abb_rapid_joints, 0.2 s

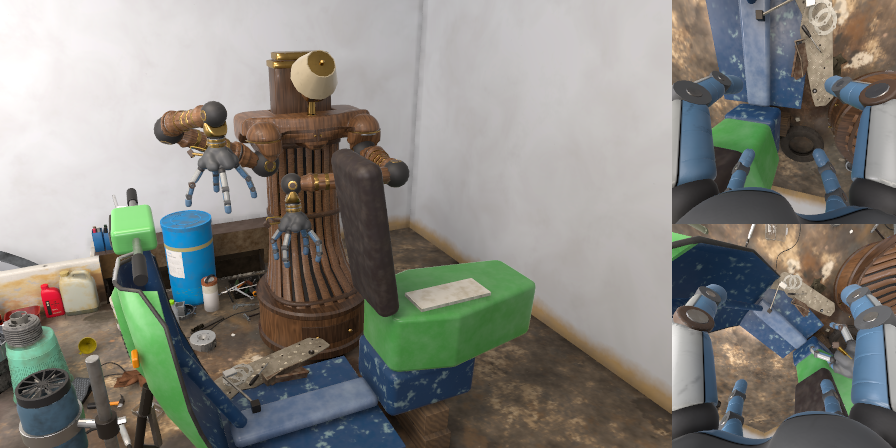R joints 82 114 -71 97 -63 104 113, 559 -519 819, 0 0 -100, 1 100 0, 195, tips 0 -110 179, 109 0 179, 0 109 179, -109 0 179. L joints -4 94 -91 99 -98 90 -29, 531 -252 532, 19 -2 -98, -66 -75 -11, 152, tips 0 86 179, 86 0 179, 0 -86 179, -85 0 179. Torso joints 9. Camera 2182 -771 1390, -85 35 -39, 38 92 0
T_ROB_R: MoveAbsJ [82.0,114.4,-71.2,96.9,-62.8,104.0,112.9], vmax, fine, tool0;
T_ROB_R: g_MoveTo 195.4;
T_ROB_R: Set_thumb [0.0,-109.6,178.9];
T_ROB_R: Set_index [109.4,0.0,179.0];
T_ROB_R: Set_middle [0.0,109.4,179.0];
T_ROB_R: Set_ring [-109.4,0.0,179.0];
T_ROB_L: MoveAbsJ [-3.8,93.5,-90.7,98.7,-97.8,89.7,-29.2], vmax, fine, tool0;
T_ROB_L: g_MoveTo 151.7;
T_ROB_L: Set_thumb [0.0,85.6,178.7];
T_ROB_L: Set_index [85.9,0.2,178.6];
T_ROB_L: Set_middle [0.1,-85.7,178.8];
T_ROB_L: Set_ring [-85.2,0.2,178.7];
Set_torso [8.8];

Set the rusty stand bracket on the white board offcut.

T_ROB_L: MoveAbsJ [-4.9,89.5,-93.1,95.7,-99.5,86.1,-30.1], vmax, fine, tool0;
T_ROB_L: g_MoveTo 151.8;
T_ROB_L: Set_thumb [0.0,85.5,178.3];
T_ROB_L: Set_index [86.2,-0.3,178.2];
T_ROB_L: Set_middle [0.4,-86.0,178.7];
T_ROB_L: Set_ring [-85.5,0.3,178.7];
